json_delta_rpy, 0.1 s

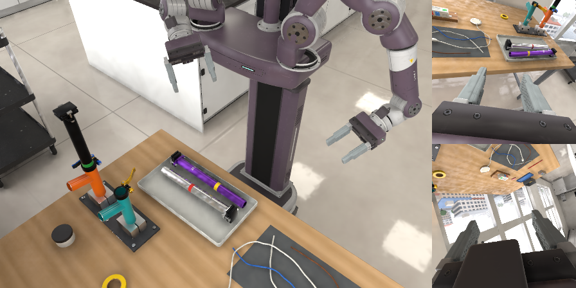R 374 65 373, 43 75 -50, -81 57 15, 94. L 165 415 183, 81 -38 -44, -36 -92 13, 60. Base. Camera 899 632 899, -52 -49 -70, -67 74 -3

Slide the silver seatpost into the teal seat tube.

{"left": {"position": {"x": 19.4, "y": -5.7, "z": -4.5}, "rotation": {"roll": -3.9, "pitch": 3.6, "yaw": 0.4}}}
